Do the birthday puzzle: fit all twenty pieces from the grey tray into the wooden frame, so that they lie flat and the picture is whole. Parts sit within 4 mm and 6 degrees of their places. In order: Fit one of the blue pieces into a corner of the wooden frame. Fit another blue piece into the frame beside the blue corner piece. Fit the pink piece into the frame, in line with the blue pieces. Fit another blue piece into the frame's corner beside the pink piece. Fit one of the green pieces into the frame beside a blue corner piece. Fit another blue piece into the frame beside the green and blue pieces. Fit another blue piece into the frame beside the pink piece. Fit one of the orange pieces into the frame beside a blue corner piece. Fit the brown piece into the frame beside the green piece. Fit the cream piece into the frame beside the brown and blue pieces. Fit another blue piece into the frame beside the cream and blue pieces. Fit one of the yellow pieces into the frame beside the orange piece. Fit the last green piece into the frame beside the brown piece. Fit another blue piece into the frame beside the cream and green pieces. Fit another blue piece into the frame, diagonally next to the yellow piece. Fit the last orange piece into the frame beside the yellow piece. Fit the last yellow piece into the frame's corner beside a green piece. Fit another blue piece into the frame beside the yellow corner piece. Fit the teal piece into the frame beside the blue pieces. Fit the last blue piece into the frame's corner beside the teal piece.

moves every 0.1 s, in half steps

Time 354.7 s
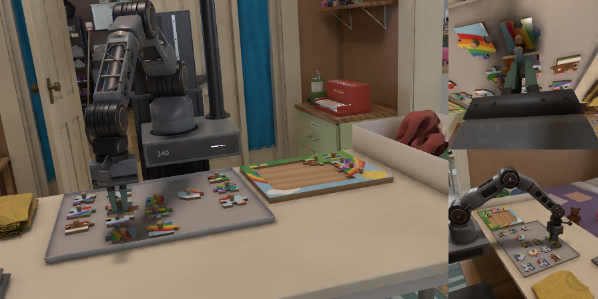C516 R435597484498600500403498476011e442498556

R592500560
R591500558
R591500558
R592500560
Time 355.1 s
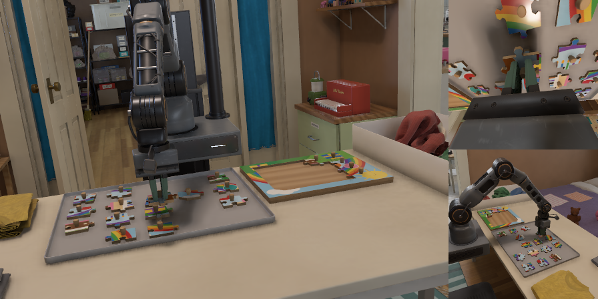C516 R456597496498600500403498475011e451489562

R592500560
R591502558
R591502558
R592500557
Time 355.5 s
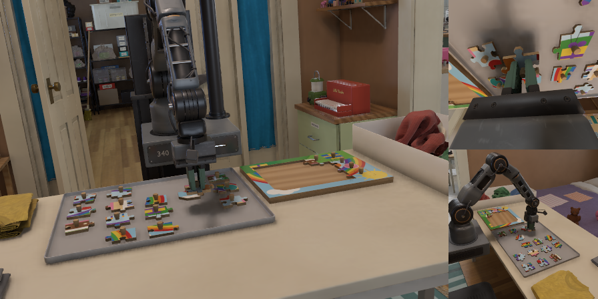C516 R476597508498600500403498475011e461485568

R592500557
R591500558
R591500558
R594500558
